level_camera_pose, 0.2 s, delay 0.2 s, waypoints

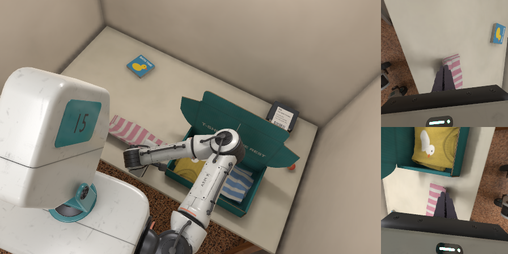R -27 1116 450, 21 90 38, -44 44 -78, 2. L -238 1116 568, 21 90 39, 44 -44 78, 2. Base. Camera 1179, 9 88 47, 99 -11 0
R493779363521590538456544422002 L441779392521590539544456578002 B500500500

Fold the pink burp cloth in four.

R490788357527583548459555427000 L437788386527583548541445573000
